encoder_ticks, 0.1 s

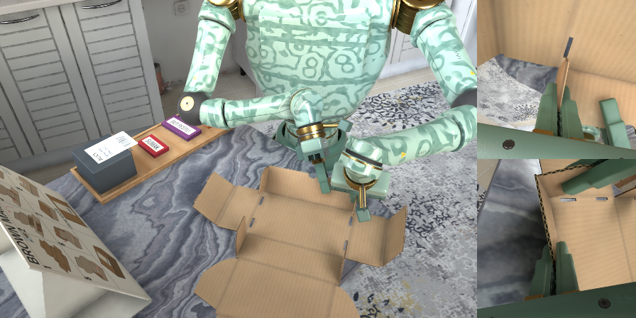R joints 61 11 -82 114 44 -98 28, 453 91 35, 55 38 -74, 81 -5 58, 2. L joints 80 29 -72 84 142 -140 105, 488 163 53, -41 3 -91, -7 -100 0, 2. Torso joints 212. Base. Camera 1196 124 752, -72 -24 -65, -28 96 -5
2744,2171,1117,3341,2552,928,2371,2,2963,2374,1224,3004,3661,452,3245,2,212,0,0,2048

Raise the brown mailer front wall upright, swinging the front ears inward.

2746,2170,1120,3339,2560,926,2370,0,2951,2374,1228,3006,3648,457,3241,24,212,0,0,2048
